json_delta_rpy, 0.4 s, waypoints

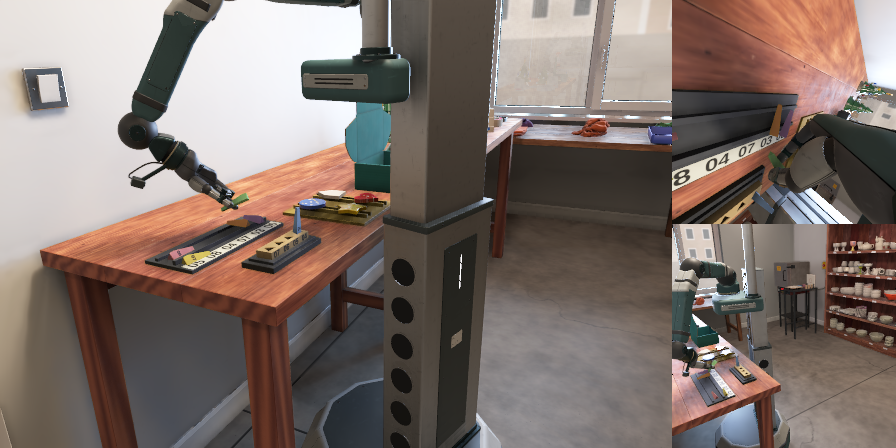R 202 352 85, -80 -25 -54, 50 -78 -37, 3, tips 15 34 124, 16 59 125, 6 44 71. Base. Camera -701 922 384, 68 -66 -32, -71 -71 -3

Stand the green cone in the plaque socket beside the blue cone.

{"arm": {"position": {"x": -18.9, "y": -5.1, "z": 15.3}, "rotation": {"roll": 19.0, "pitch": 21.0, "yaw": 30.3}, "grip": 0.00, "thumb": {"thumb_x": 0.4, "thumb_y": 1.7, "thumb_z": -0.8}, "index": {"index_x": -0.1, "index_y": -1.6, "index_z": -0.5}, "middle": {"middle_x": -0.1, "middle_y": -0.2, "middle_z": -0.3}}, "base": {"forward": 0.1, "left": 0.0, "turn_left": 0.0}}
